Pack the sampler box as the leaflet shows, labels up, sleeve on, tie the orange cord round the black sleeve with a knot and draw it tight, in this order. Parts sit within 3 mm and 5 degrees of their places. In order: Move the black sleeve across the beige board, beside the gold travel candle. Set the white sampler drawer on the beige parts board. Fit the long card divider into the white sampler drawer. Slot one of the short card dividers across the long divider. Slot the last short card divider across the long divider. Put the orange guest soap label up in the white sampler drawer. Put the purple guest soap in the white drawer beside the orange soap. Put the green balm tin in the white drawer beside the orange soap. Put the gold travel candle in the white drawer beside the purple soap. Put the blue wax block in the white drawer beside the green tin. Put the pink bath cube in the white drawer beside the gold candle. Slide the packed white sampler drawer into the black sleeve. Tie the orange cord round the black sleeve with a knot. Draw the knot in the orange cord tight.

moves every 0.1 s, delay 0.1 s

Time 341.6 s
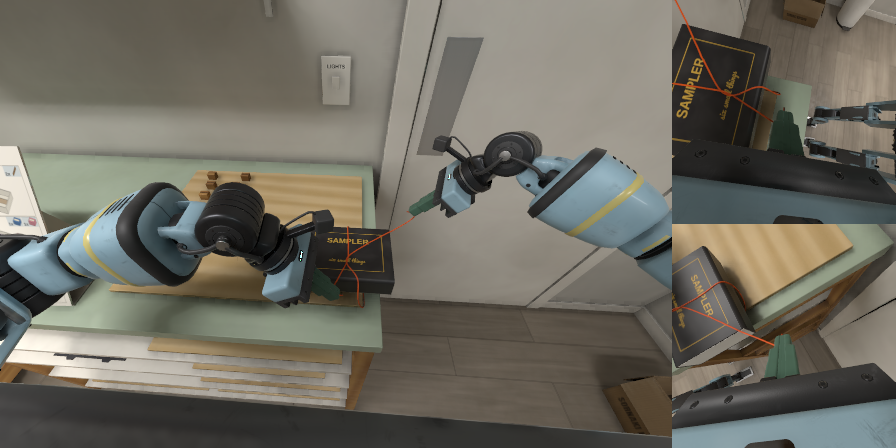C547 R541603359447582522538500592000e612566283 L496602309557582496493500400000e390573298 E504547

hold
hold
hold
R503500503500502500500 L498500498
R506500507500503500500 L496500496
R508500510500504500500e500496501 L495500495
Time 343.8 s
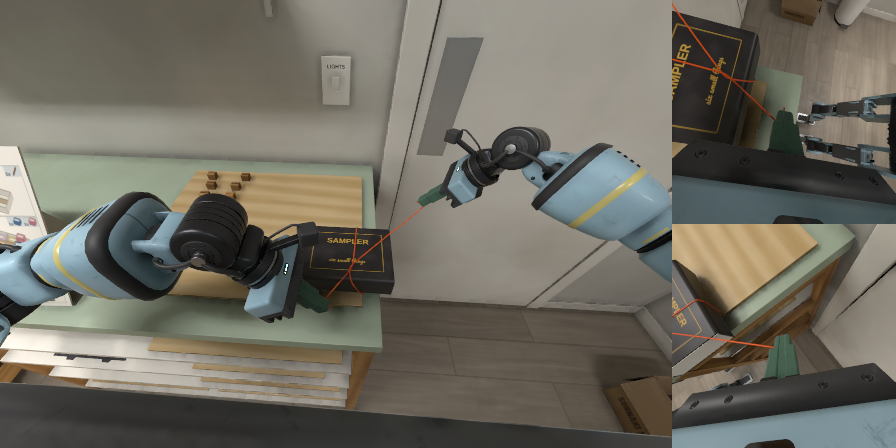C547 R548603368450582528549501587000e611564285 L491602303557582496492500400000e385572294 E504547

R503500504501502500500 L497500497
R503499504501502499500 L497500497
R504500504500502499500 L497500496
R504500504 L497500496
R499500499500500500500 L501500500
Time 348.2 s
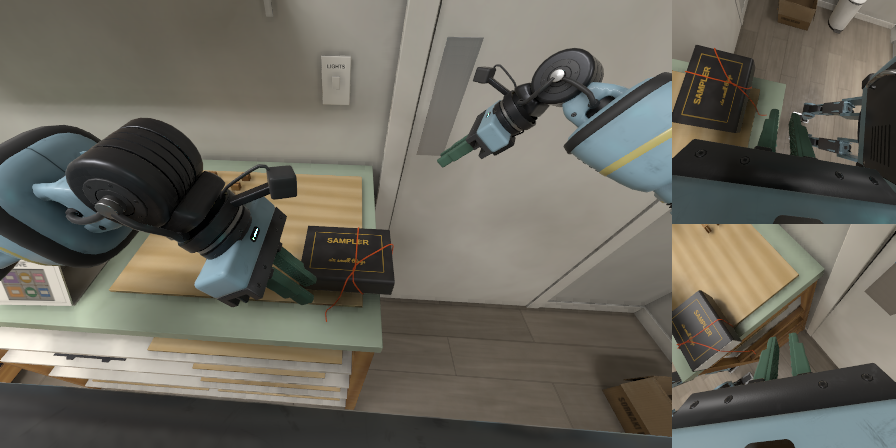C547 R554578373451582530552500586016e610553288 L487577297557582495493499400016e385559298 E504547

hold
hold
hold
hold
hold
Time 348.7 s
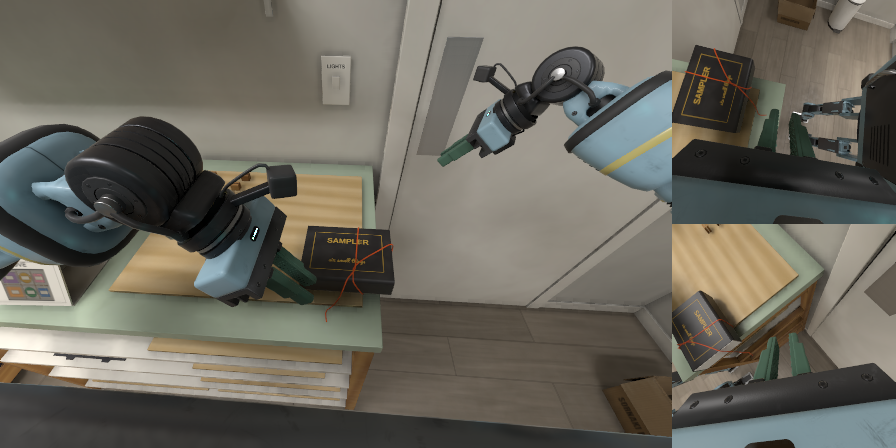C547 R554578373451582530552500586016e610553288 L487577297557582495493499400016e384559298 E504547

hold
hold
hold
hold
hold
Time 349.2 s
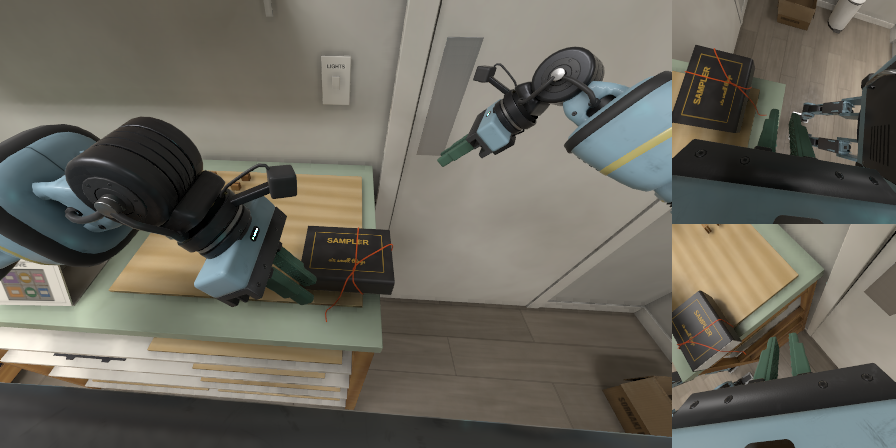C547 R554578373451582530552500586016e610553288 L487577297557582495493499400016e384559298 E504547

hold
hold
hold
hold
hold
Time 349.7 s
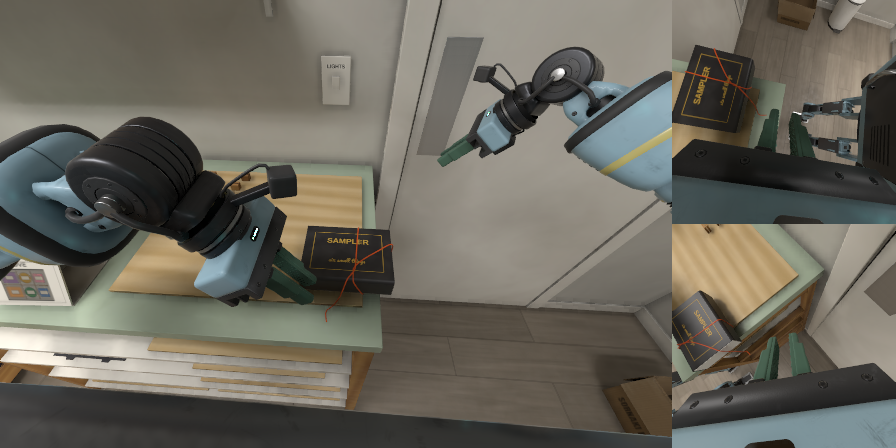C547 R554578373451582530552500586016e610553288 L487577297557582495493499400016e384559298 E504547

hold
hold
hold
hold
hold
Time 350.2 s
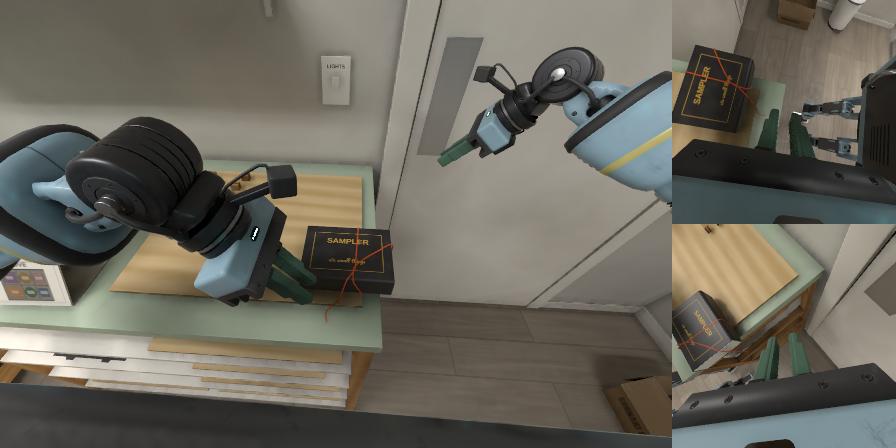C547 R554578373451582530552500586016e610553288 L487577297557582495493499400016e384559298 E504547

hold
hold
hold
hold
hold
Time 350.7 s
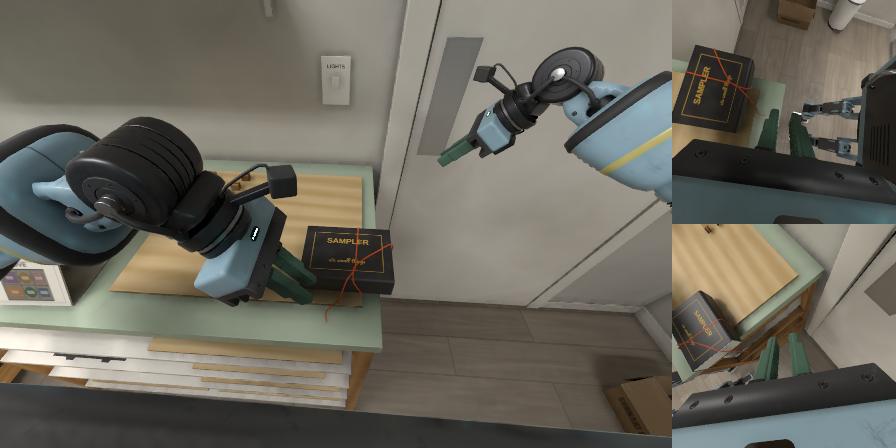C547 R554578373451582530552500586016e610553288 L487577297557582495493499400016e384559298 E504547

done
